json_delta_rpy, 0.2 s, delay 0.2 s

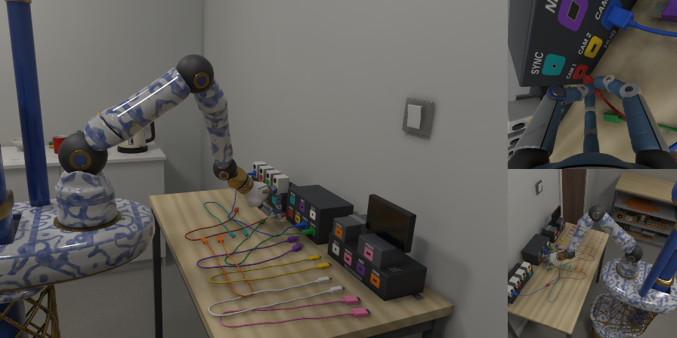R 641 72 43, 75 -2 -66, -66 0 -75, 5, tips 0 -4 143, 15 2 146, -13 2 146. Base. Camera 59 -1050 547, 38 88 -27, 92 -39 4

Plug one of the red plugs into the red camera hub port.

{"arm": {"position": {"x": 4.7, "y": 0.3, "z": -0.3}, "grip": 0.00}}
